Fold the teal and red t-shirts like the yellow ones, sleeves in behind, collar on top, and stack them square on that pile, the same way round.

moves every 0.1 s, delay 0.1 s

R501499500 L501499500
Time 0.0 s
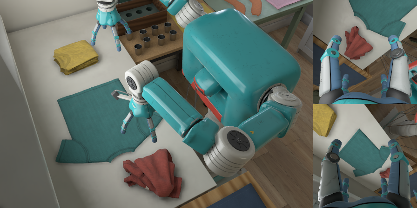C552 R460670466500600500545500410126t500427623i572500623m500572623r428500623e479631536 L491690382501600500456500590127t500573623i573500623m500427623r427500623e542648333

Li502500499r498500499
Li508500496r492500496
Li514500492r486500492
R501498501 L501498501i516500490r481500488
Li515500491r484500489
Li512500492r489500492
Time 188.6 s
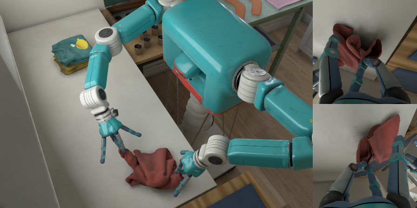C552 R470725380542577451550436442000t500497624i583500619m500508628r417500619e455685479 L520728358455589511586546479000t500503623i575500622m500495627r417500619e610653338

R497487506 L497488502e502504499
R497489505500499500500 L497489502500500501500e501506499
R497488505 L497489502e501506499
R497488506 L497489502e502507498
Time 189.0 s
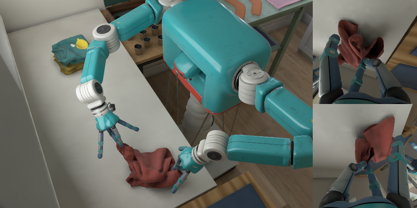C552 R469720382542577452551436442000t500497624i583500619m500508628r417500619e453682481 L519724359454588511586547479000t500503623i575500622m500495627r417500619e611655338

R496484509499499500500 L496484503500500501500e501505499
R494479513e489489513 L493477505501501502500e499501499
R492476517499500499500e488488515 L490473506501501503500
R491476518e488489518 L490474506
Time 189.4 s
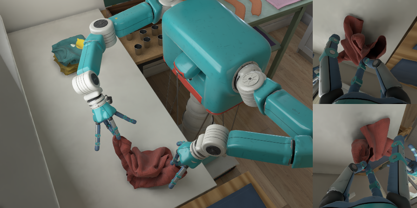C552 R466712387543576451551435443000t500497624i583500619m500508628r417500619e449678486 L516716361453587512585549479000t500503623i575500622m500495627r417500619e610656338

R492477519500501499500 L489475506500500502500
R492477520500501499500 L488476507500501503500
R491477520499501499500 L489476507
R491479520 L489476507501501502500
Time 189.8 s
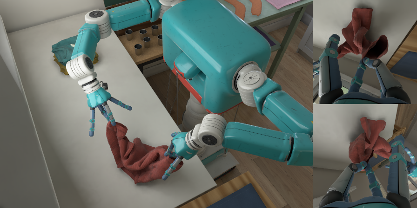C552 R462702396543575450549434443000t500497624i583500619m500508628r417500619e444674495 L510705364450586512583551479000t500503623i575500622m500495627r417500619e607656336

R491481520499501499500 L488477507501501502500
R492482520 L489479507500500502500
R492484520 L490481507500500502500
R493484520500501500500 L490482506501501502500
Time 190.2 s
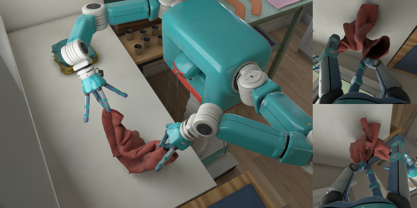C552 R458695405543574449548433443000t500497624i583500619m500508628r417500619e441672503 L505696367448584513581554478000t500503623i575500622m500495627r417500619e601656335

R493486518e495493519 L490484506501501502500
R494488517499500499500e495494517 L490484506500500502500
R495490516499500499500 L492486505500500502500e490499499
R495492513 L494489504
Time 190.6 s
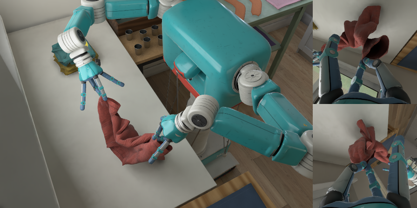C552 R455691412544573448546432443000t500497624i583500619m500508628r417500619e439669511 L501691369446583515580556478000t500503623i575500622m500495627r417500619e596656334

R497491508 L496491503
R500498504
hold
hold
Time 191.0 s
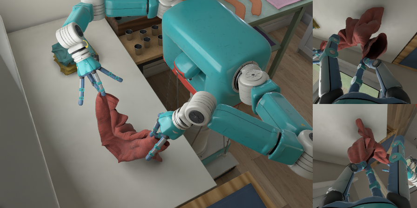C552 R454689414544573448546432443000t500497624i583500619m500508628r417500619e438668513 L499689370446583515580556478000t500502623i575500622m500495627r417500619e595655334

hold
hold
hold
hold
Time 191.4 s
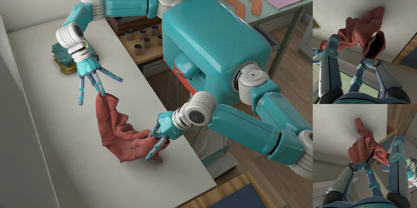C552 R454689414543573448546432443000t500497624i583500619m500508628r417500619e438668513 L499689370446583515580556478000t500502623i575500622m500495627r417500619e595655334

hold
hold
hold
hold
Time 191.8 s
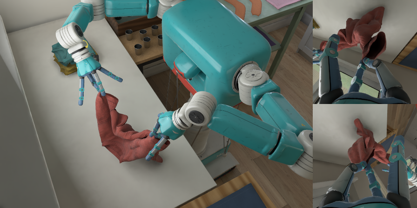C552 R454689414543573448546432443000t500497624i583500619m500508628r417500619e438668513 L499689370446583515580556478000t500502623i575500622m500495627r417500619e595655334

hold
hold
hold
hold
R498494506500501500500 L499493502
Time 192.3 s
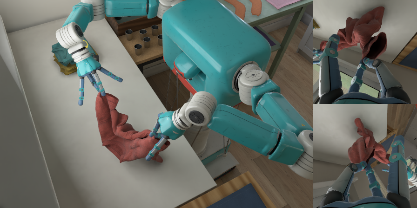C552 R454689414543573448546432443000t500497624i583500619m500508628r417500619e438668513 L499689370446583515580556478000t500502623i575500622m500495627r417500619e595655334

R495489511499502500500 L496488503500500501500
R494486515 L494485504500501502500
R493485516500501500500 L493485503501501502500
R492483517500502500500 L492483503501500502500
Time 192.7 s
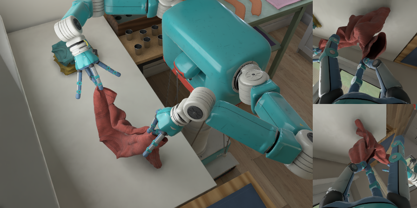C552 R451684420542573446545431443000t500497624i583500619m500508628r417500619e438667518 L497683371444581516578558478000t500502623i575500622m500495627r417500619e592654334

R491482519 L491481503500500502500
R490481521499502499500 L490480504500500502500
R489479522499502499500 L489479502501500502500
R488478524500502500500 L488478502501501503500
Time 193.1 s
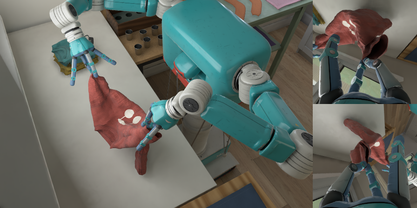C552 R447676429541572444543430442000t500497624i583500619m500508628r417500619e437664526 L492675372442580517577560479000t500502623i575500622m500495627r417500619e586653333

R487478524500502500500 L488478501500501503500
R487478524500503499500 L488478501500500503500
R486478525499503499500 L488478500501500503500
R487478525499503500500 L487478499
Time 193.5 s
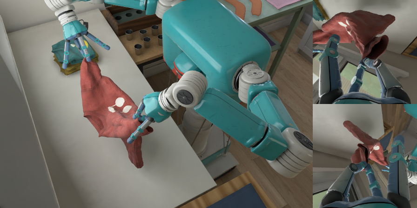C552 R441666439539571442540430441000t500497624i583500619m500508628r417500619e438661534 L486666372439577518574564479000t500502623i575500622m500495627r417500619e580651334

R487478524500503500500 L487478498500501502500
R487479523500503500500e504489515 L487479498500501502500
R487480523499503500500 L488481497501501502500
R488481522499503500500 L488482497500501502500
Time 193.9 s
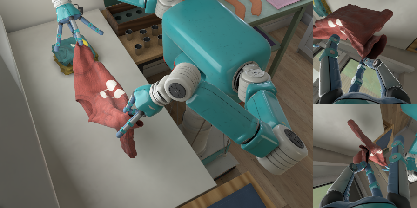C552 R435658450537571439537429440000t500497624i583500619m500508628r417500619e440657540 L480657371437575519572566478000t500502623i575500622m500495627r417500619e573650335

R488482519500503499500 L488483497500500502500e489493504
R489484517500503499500 L489484497500500502500
R490486516499503500500 L490486496
R491487515 L491488497500500502500
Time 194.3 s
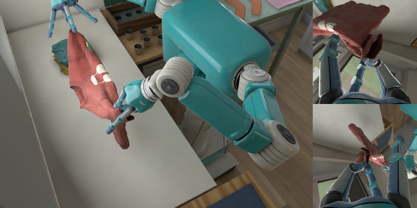C552 R429651458534570437533428439000t500497624i583500619m500508628r417500619e441655544 L474651370436574520571567478000t500502623i575500622m500495627r417500619e568647337

R493489512500502500500 L493490498e489503501
R497493506 L497493498
hold
hold
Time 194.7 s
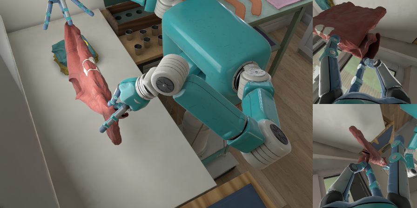C552 R427649461533570436532428438000t500497624i583500619m500508628r417500619e442654545 L472649369435573520570568478000t500502623i575500622m500495627r417500619e565648337

hold
hold
hold
hold
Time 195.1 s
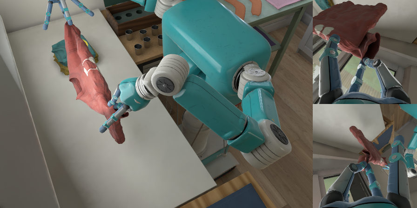C552 R427649461533570436532428438000t500497624i583500619m500508628r417500619e442654545 L472649369435573520570568478000t500502623i575500622m500495627r417500619e565648337

hold
hold
hold
hold
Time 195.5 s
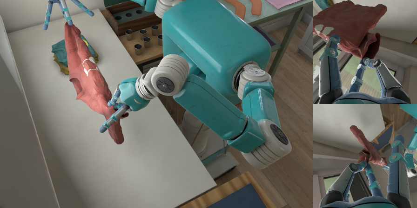C552 R427649461533570436532428438000t500497624i583500619m500508628r417500619e442654545 L472649369435573520570568478000t500502623i575500622m500495627r417500619e565648337

hold
L501498501
hold
L501498501500501500500
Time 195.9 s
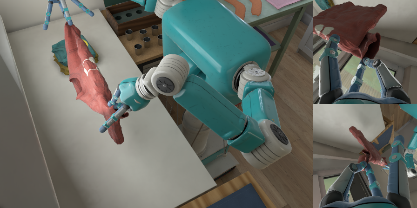C552 R427649461533570437532428438000t500497624i583500619m500508628r417500619e442654545 L472649369435573520570568478000t500502623i575500622m500495627r417500619e565648337

hold
hold
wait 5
R503503502 L503503501
R505508503 L505508502500499499500
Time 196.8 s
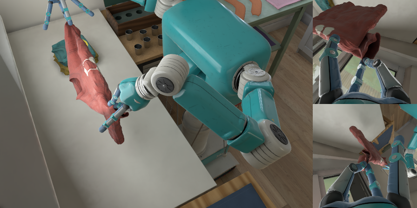C552 R427649461533570436532428438000t500497624i583500619m500508628r417500619e442654546 L472649369435573520570568477000t500502623i575500622m500495627r417500619e565648337

R506510504 L506510502
R506511504501499501500 L507511503500500499500
R507512503 L507512503500500498500
R507513503 L507512503
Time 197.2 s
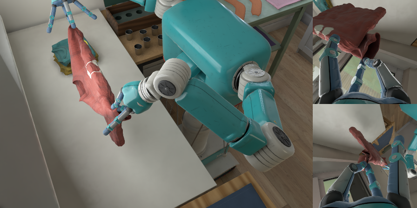C552 R430654462533571437533429438000t500497624i583500619m500508628r417500619e442657549 L475654370436574520571567478000t500502623i575500622m500495627r417500619e568650336

R508513505501500500500 L508513504499500498500
R509513505e503502512 L509514504
R509514505 L510514504500499498500
R510515505501499501500 L511515504500499498500
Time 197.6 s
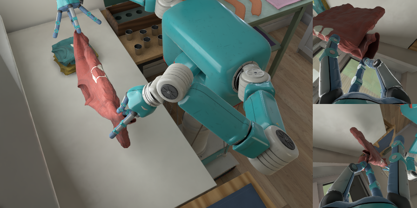C552 R433661463533571438533430437000t500497624i583500619m500508628r417500619e443659555 L478661371438576519573565477000t500502623i575500622m500495627r417500619e571652335

R511515506 L510515505499500498500
R511516506 L511516506499500498500
R511516506501500501500 L512516506499499498500
R512516506 L512516506499500498500
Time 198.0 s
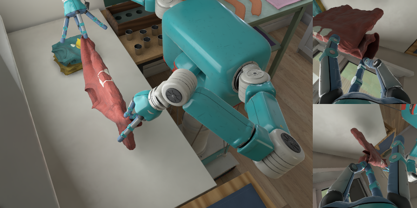C552 R437669466533572439535431437000t500497624i583500619m500508628r417500619e445662560 L483669373440578518575562478000t500502623i575500622m500495627r417500619e575654334

R513517507501499500500 L513517506500500497500
R514517508502499500500 L514517507500499497500
R516516508502500501500 L515516508499499496500
R517516508 L516516509499499496500
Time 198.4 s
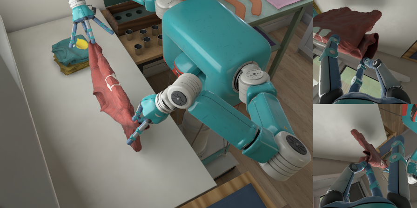C552 R443677469533574441535432435000t500497624i583500619m500508628r417500619e447664566 L488677376443581516578559478000t500502623i575500622m500495627r417500619e579655333

R517516509501500501500 L517516510499499496500
R518516510502500501500 L517516509499498496500t500476481e509497501
R518516510 L518516509499498496500
R518517509501500501500 L518517510499499496500
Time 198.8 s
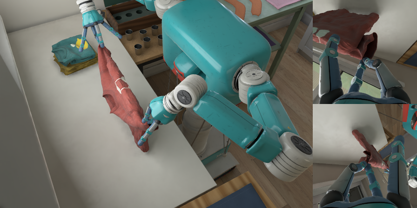C552 R451684472532575442536434434000t500497624i583500619m500508628r417500619e451664572 L496684379448584514582554479000t500502623i575500622m500495627r417500619e583655333

R518518509502499501500 L517519509499499496500
R517519509502499501500e509497512 L517520509499498496500
R517521509502500501500 L517520509499498496500
R518521509502500501500 L517520509499498496500
